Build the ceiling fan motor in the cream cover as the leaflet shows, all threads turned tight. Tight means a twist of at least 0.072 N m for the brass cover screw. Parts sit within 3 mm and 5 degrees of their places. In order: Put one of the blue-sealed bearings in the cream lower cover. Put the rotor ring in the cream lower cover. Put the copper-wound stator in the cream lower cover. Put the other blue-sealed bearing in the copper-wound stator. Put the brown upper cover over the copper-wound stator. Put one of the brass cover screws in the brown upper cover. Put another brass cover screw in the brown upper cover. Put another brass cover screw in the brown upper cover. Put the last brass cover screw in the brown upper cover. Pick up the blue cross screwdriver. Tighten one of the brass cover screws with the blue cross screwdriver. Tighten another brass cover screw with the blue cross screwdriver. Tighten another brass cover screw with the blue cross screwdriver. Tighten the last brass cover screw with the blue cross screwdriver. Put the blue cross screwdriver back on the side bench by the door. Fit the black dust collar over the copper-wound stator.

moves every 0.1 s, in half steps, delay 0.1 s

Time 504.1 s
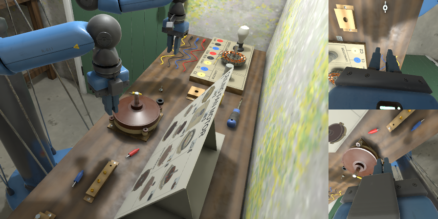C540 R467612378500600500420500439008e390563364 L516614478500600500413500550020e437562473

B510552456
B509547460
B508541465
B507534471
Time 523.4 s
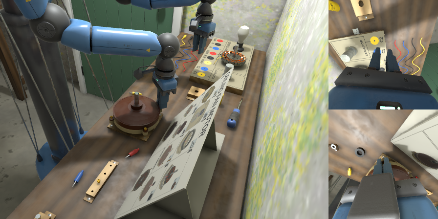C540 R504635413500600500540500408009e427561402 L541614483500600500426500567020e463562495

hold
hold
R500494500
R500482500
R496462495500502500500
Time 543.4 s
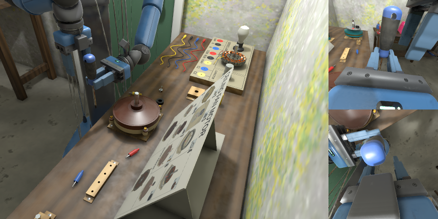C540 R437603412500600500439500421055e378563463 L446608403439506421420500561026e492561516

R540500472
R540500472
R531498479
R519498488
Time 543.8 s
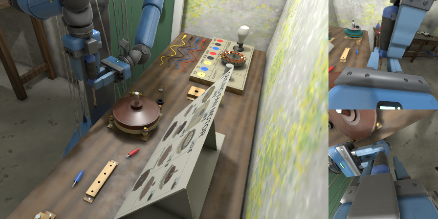C540 R445603407500600500439500421055e386564456 L446608403440506421420500561026e492561516

hold
R502500501
R500500500500498500460
R500500500500498500460
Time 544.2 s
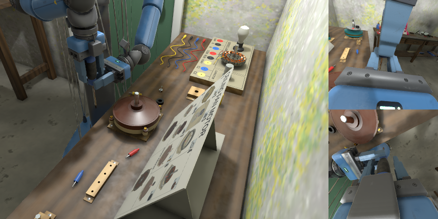C540 R448602405500600500439500421055e388564454 L446608403439506421420500561026e492561516

R500500500500500500460
hold
R500500500500500500460
R500500500500500500468
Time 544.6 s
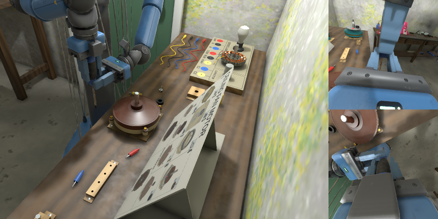C540 R448603405500600500440500420032e388564454 L446608403439506421420500561026e492561516

R500498500
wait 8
L500500500500498500524
hold
R502498501
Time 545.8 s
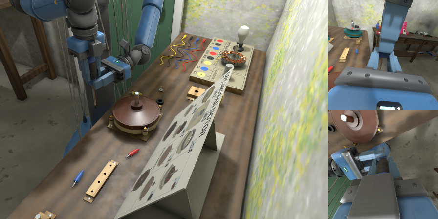C540 R448603405500600500440500420030e388564454 L446608403439506421421499561026e492561516

hold
hold
hold
L503498503
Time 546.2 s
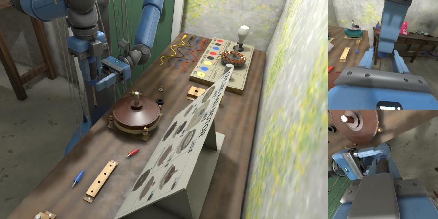C540 R448602405500600500440500420030e389564454 L446608403439506421420500561050e492561516

L510498512
R505498504500492500500 L520498526
R513498511500478500500 L531496543
R523498519500456500500 L547498553505498498463
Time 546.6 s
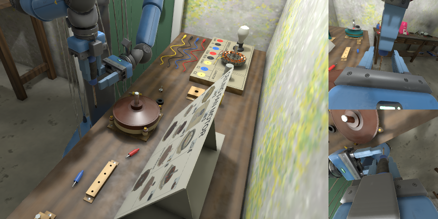C540 R448602405500600500442500419030e389564454 L449608406440506421420500561050e492561519

R531498526500430500500 L562504558513494494500
R535498532500412500500 L578518543522488487500
R534500536500402500500 L597536513532480482500
R531502539501400498500 L605550491539476480500
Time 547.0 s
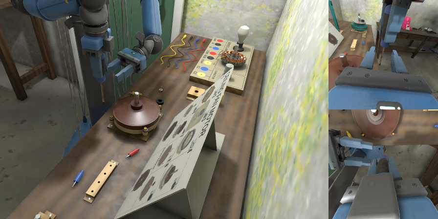C540 R455602411499600500487500401030e390564453 L462609417444517419418498557037e482556531

R530502540501400498500 L604558482537474479500
R528502542500398500500 L586552484530476481500
R526500541500398500500 L558538491520482486500
R527494533500400500500 L531522496510488491500
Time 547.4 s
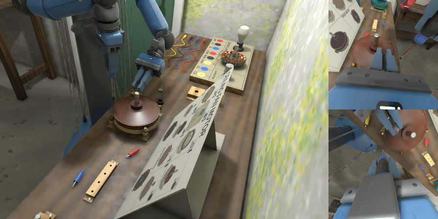C540 R461603419500600500560500420030e391564453 L483621415463545419409498541013e474557527

R531484520500400500500 L513510498
R534480506500400500500
R537482496500404500500
R534488495502422501500
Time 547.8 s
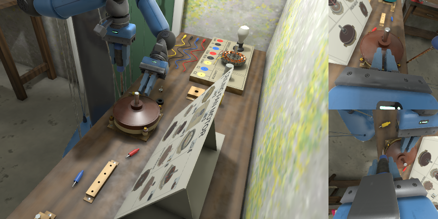C540 R468600424500600500599500484030e396564451 L487624415469550419407500536013e474557526

R524494498500446500500
R514498503501468498500
R505500504501486498500 L499498502
hold
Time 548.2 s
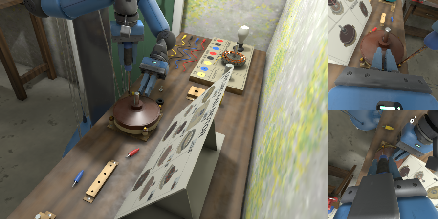C540 R474599424500600500596500528030e401563449 L487624414469550419407500536013e474557526

hold
hold
L497506497
L496512494502502501500
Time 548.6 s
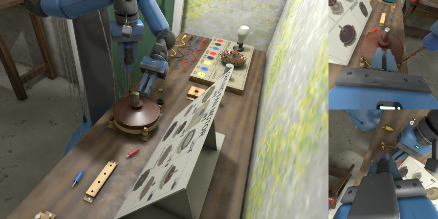C540 R474599424500600500595500530030e401563449 L487624415469550419407500536013e474557526

L496518494
L497520497
L498516499
L500510500
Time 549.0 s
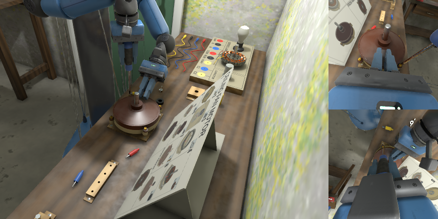C540 R474599424500600500595500530030e401563449 L487627414468551420407500537013e476558524

hold
hold
L500510500502500501500
hold
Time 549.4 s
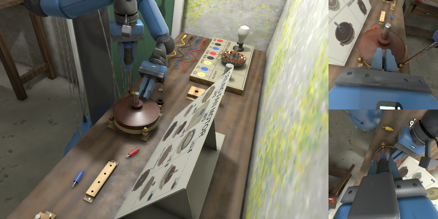C540 R473599424500600500595500530030e401563449 L487627414468550419407500536013e476558523

R501498498
R501500498
R499504497
R497510497499500502500
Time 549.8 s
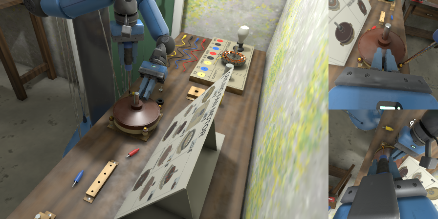C540 R473599424500600500595500530030e401563449 L487627414468549419407500536013e476559523

R497514497
R499514497
R499512497
R501508498500508500500
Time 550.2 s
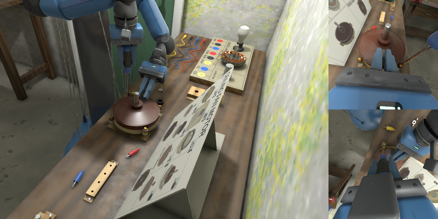C540 R473601424499600500595501530030e400563449 L487627414468549419407500536013e476558523

R501510498500548500500
R500510500500584500500
R500508500500564500500
hold
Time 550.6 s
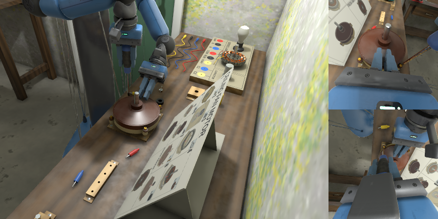C540 R473602424500600500600500491030e400563450 L487627414468549419407500536013e476558523

hold
hold
R499494497
R499480497
R503482499
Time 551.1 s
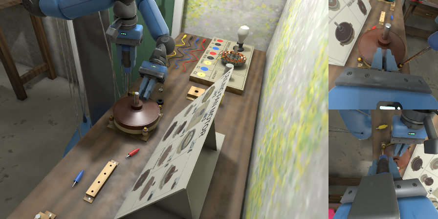C540 R472601424500600500599500487030e400563450 L487627414468549419407500536013e476559523

R503492499
hold
hold
hold
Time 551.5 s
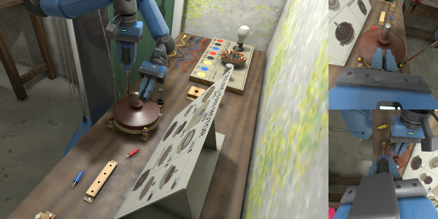C540 R473599424500600500599500487030e401563449 L487627414468549419407500536013e476559523

hold
hold
R501502496
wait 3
R503504499
R503510499
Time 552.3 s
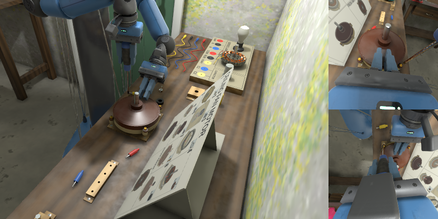C540 R473599424500600500599500487030e401563449 L487627414468549419407500536013e476559523

R503514499
R503516499
R503512499
R501508498500510500500
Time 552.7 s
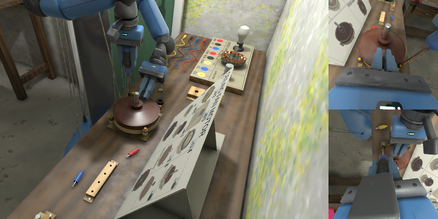C540 R473602424500600500599500487030e401563449 L487627414468549419407500536013e476559523

R499508497500550500500
R499508497500584500500
R499508497499562502500
hold
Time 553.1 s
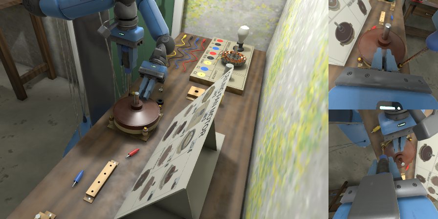C540 R473602424501600500586499450030e400563450 L487627414468549419407500536013e476559523

R498508495499504502500
hold
R499508497499508502500
R501508498499546502500
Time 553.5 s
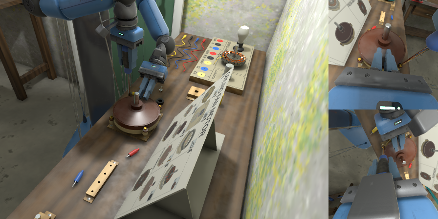C540 R473602424501600500584500446030e400563449 L487627414468549419407500536013e476559523

R503508497499586502500
R503508497499604502500
R503508497499606502500
R502508494500608500500
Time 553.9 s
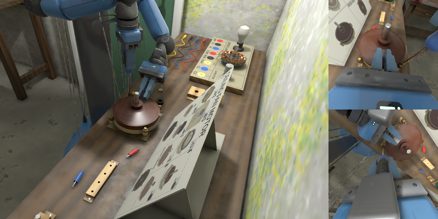C540 R474602424500600500536500407030e401563449 L487627414468549419407500536013e476559523

R502508494500608500500
R502508494500608500500
R501508496498608499500
R499508496498608499500
